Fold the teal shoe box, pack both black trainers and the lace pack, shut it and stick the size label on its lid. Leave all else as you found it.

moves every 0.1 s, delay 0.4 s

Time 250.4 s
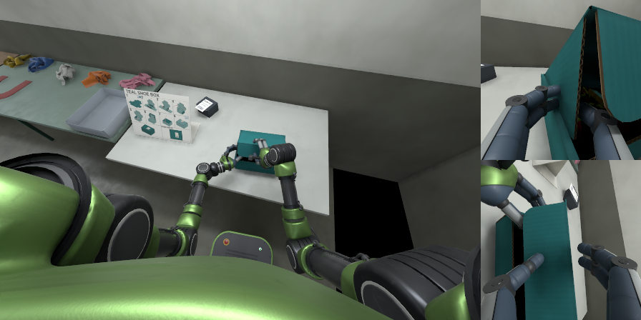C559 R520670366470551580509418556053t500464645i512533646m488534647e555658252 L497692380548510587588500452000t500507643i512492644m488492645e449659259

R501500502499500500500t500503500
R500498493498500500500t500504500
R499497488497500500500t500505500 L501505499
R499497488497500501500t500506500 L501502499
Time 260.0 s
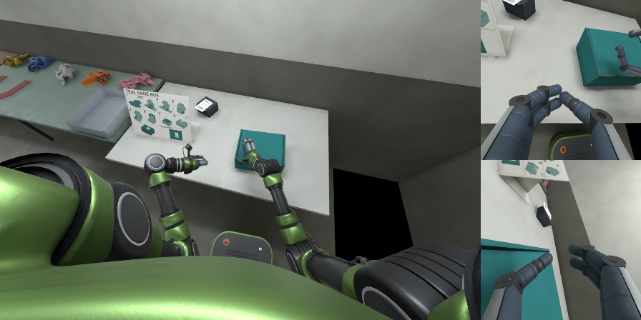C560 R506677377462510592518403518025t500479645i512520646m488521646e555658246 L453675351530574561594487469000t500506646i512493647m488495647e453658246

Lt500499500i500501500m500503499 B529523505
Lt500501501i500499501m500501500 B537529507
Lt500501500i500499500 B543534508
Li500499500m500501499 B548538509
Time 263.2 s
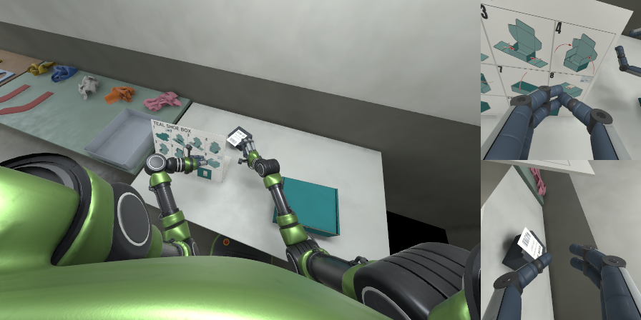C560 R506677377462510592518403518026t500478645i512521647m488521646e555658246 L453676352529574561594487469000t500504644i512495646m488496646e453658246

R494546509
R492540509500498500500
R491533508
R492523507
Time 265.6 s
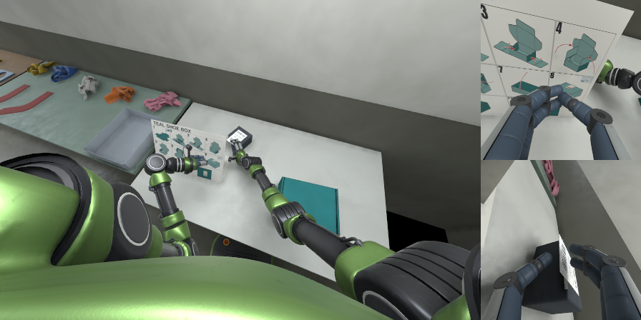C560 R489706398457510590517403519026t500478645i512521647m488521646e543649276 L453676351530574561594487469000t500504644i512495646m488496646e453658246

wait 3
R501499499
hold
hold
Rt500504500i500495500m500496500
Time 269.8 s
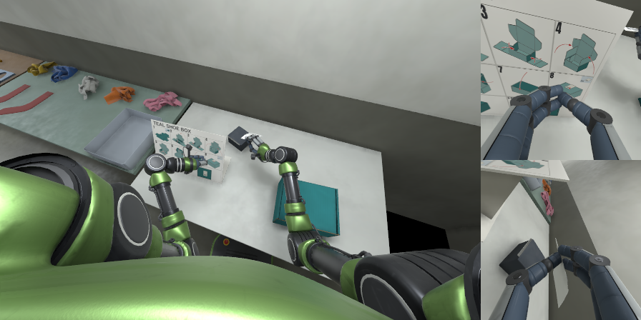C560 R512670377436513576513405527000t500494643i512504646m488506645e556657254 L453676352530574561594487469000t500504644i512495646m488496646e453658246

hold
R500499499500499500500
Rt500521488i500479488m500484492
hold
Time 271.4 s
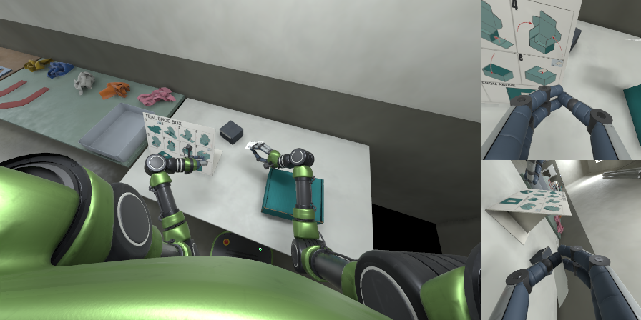C560 R517666361421514560509406533000t500494643i512504646m488506645e559658249 L454676351530574561594487469000t500504644i512495646m488496646e454658245

B464441500
B466444499
B469449500
B472454500
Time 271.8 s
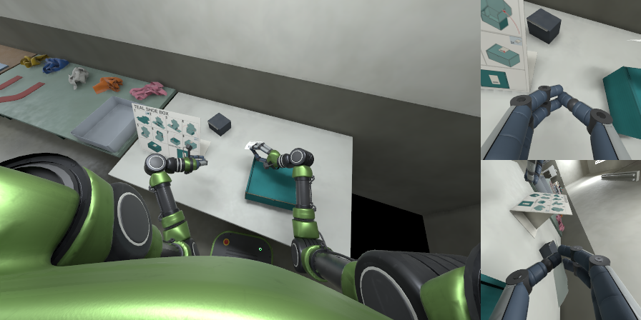C560 R517666362421514560509406533000t500494643i512504646m488506645e558658249 L453676351530574561594487469000t500504644i512495646m488496646e453658246

B476461500
B481468499
B486477499
Rt500520489 B491485500
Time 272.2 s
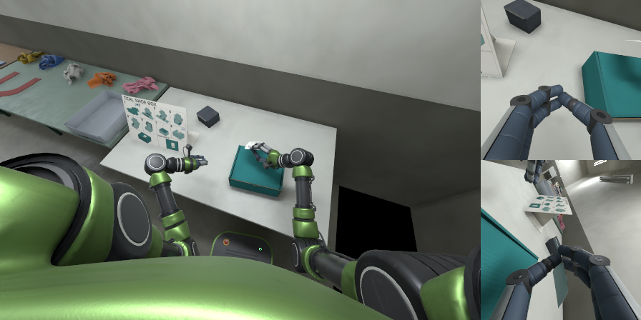C560 R516666362421514560509406533000t500494643i512504646m488506645e557658250 L453675352529574561594488469000t500504644i512495646m488496646e452658247

hold
hold
hold
hold
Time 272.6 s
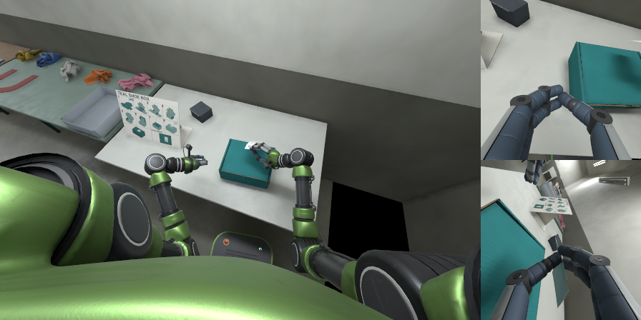C559 R516666362421514560509406533000t500494643i512504646m488506645e557658251 L453675352529574561594488469000t500504644i512495646m488496646e452658247

hold
hold
hold
hold
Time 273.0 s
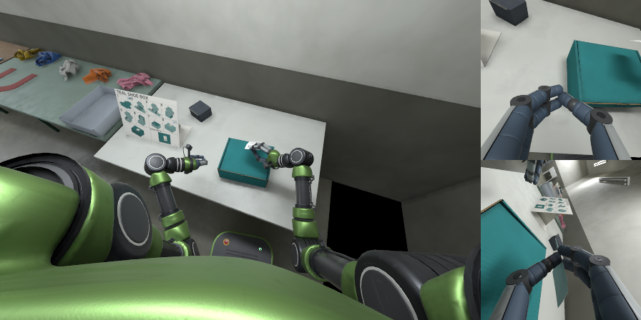C560 R517666362421514560509406533000t500494643i512504646m488506645e558658249 L453676352529574561594487470000t500504644i512495646m488496646e453658246

hold
hold
hold
hold
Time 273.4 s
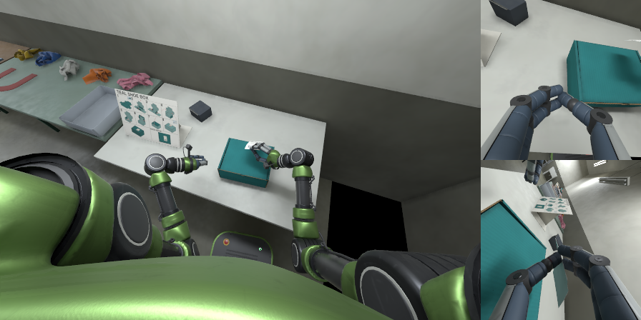C560 R517666362421514560509406533000t500494643i512504646m488506645e558658249 L453675352529574561594488469000t500504644i512495646m488496646e453658246

R500503498500500503500 L505499502498500501500
R499508497501501506500 L511499506496500501500
R497515495501501511500 L521499512492500502500
R496520493501501514500 L529498517489500502500
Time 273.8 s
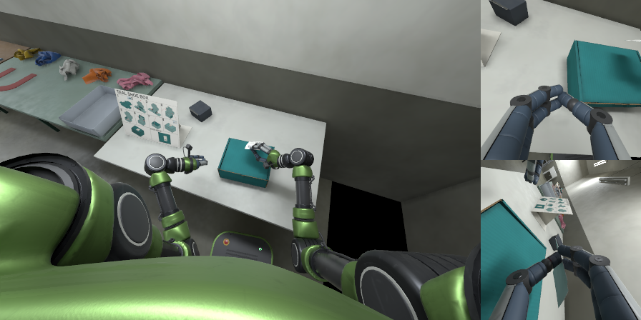C560 R517666362421514560509406533000t500494643i512504646m488506645e558658249 L453676352530574561594487469000t500504644i512495646m488496646e453658246

R497523493500501513500 L535498520486500503500
R498523495499501510500 L539497523485500504500
R499521496497501506500 L540498523485500504500
R500519496495500504500 L540498524485500504500
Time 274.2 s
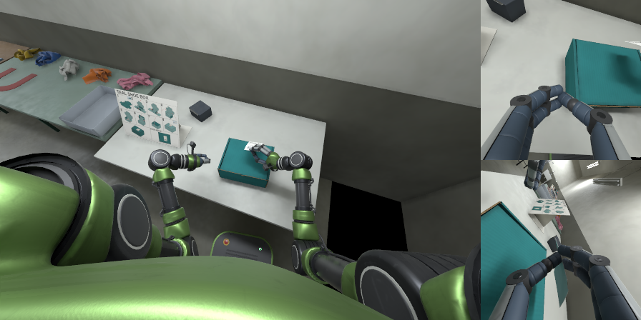C560 R516669361421507561517407532000t500494643i512504646m488506645e558658248 L458676354528578556595487470000t500504644i512495646m488496646e452658248

R500517496490500503500 L540498523485500503500
R500515495486500504500 L540498523485500504500
R499513495482500504500i500478487m500484491 L540499522485500504500
R499512495480500504500 L540501520487500504500
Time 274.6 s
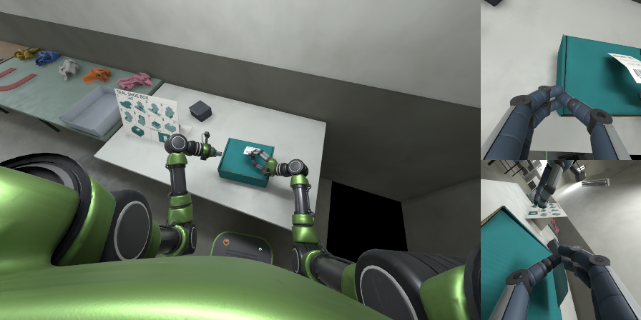C560 R515677359421499561528410534000t500494643i512504646m488506645e558658245 L471676362524588541595487473000t500504644i512495646m488496646e448659261

R499511495478499504500 L540503516489501503500
R499510495478499504500 L539505512492501503500
R499509495478499504500 L538507508493501503500t500499500
R499508495479499504500 L538509506494501504500
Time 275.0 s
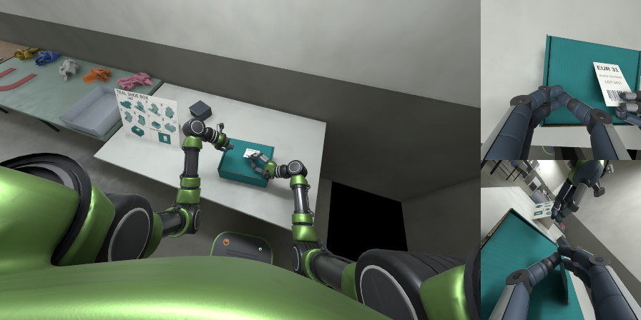C560 R515683358421506561532418548000t500494643i512504646m488506645e558658246 L484676370520595524596486475000t500504644i512495646m488496646e450656278

R499506496483499503500 L537510504494501504500
R499505497488499502500 L536511502495501504500
L533513498495501503500
L529516493495500503500
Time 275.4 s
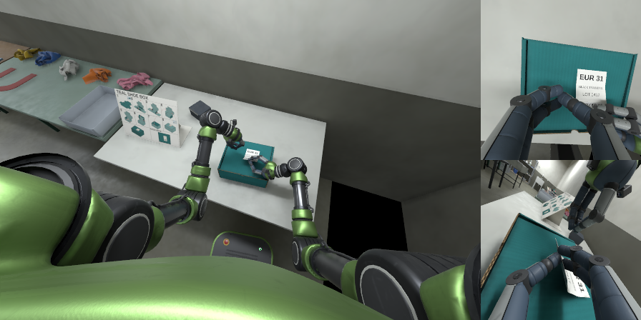C560 R515687356420518557535435568000t500494643i512504646m488506645e558658250 L497678374516598514596488476000t500504645i512495646m488496646e455652289

L524517490496500503500
L520518490496500503500t500499499
L514518492
L508518494
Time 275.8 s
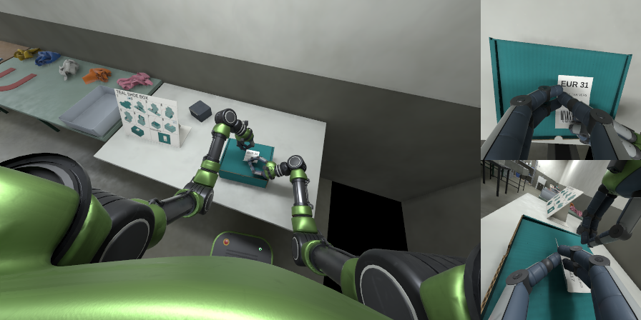C560 R514689356419523554535446576000t500494643i512504646m488506645e559657253 L509682375511599507597491476000t500504645i512495646m488496646e460649294

L503516496
R500499499 L500514497500500500500
L499511498
L499510498
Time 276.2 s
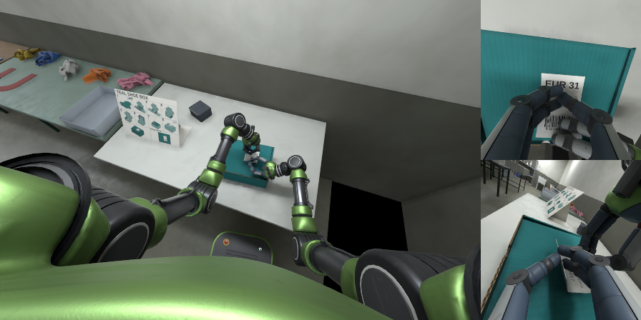C560 R514688356419523554535446576000t500494643i512504646m488506645e559657253 L516689372508600502597493476000t500504644i512495646m488496646e464649295

hold
hold
L500508498t500489495i500507497m500507498
Lt500480489i500514493m500514494
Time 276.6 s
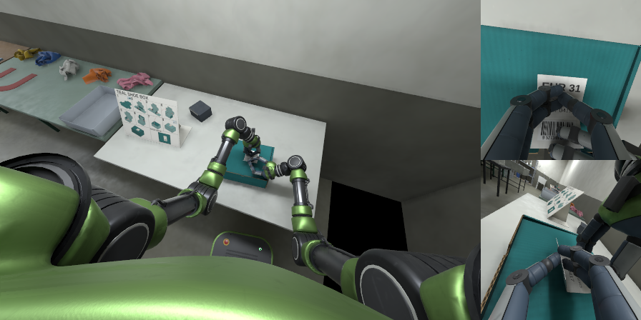C560 R514689356419524554535446577000t500494643i512504646m488506645e559657253 L517693372508600502597493476000t500504644i512495646m488497644e464649295

Lt500476485i500517491m500518492
Rt500515493i500483491m500488495
R499499499499500500500t500505498i500494497m500496498
Rt500499500i500501500m500501500 Lt500480487
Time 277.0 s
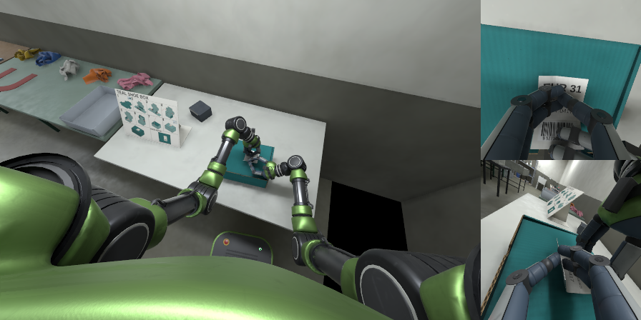C560 R514689356419523554535446577000t500494643i512504646m488506645e559657254 L517693372508600502597493476000t500503644i512496645m488498644e464649295

R499499499497499500500t500498500i500502500m500502500
R500499499497499500500t500497500i500503500m500503500
R500499499496499500500t500496500i500504500m500504500
R500500498496499500500t500496500
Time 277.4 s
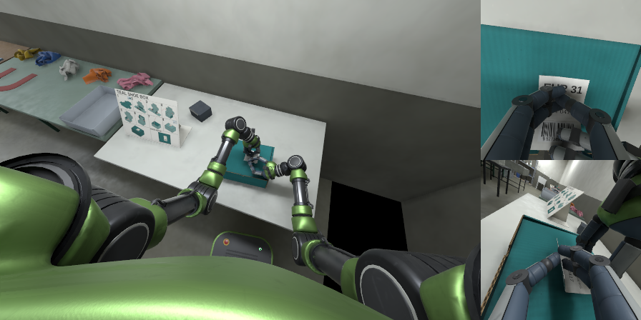C560 R514689356419524554535447577000t500493644i512504646m488506645e559657254 L517693372508600502597493476000t500500642i512498644m488500643e464649295

R499500498496499501500t500496500m500502500
R499500498496500501500
R499499497
R499500497498500500500t500498500
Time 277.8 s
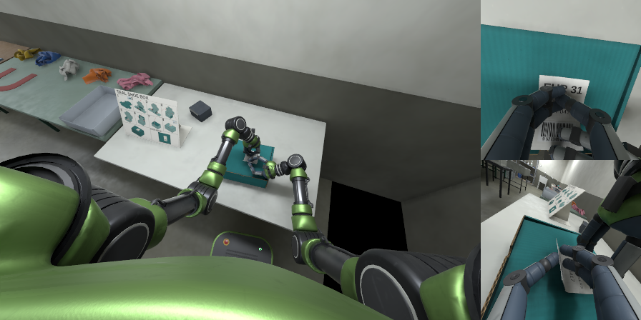C560 R514689356419526552535450579002t500490644i512508646m488510645e559657255 L517693372508600502597493476000t500500642i512498644m488500643e464649295

R499500496
R499500496
R500500496
hold
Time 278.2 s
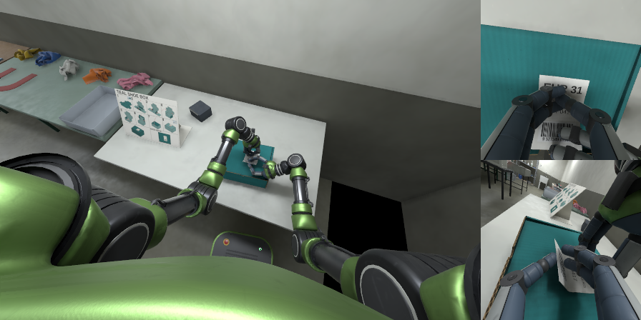C560 R514689355418527551535453581005t500488644i512509646m488511645e559657256 L517693372508600502597493476000t500500642i512498644m488500643e464649295

R500499497
R500499497t500499501
hold
hold
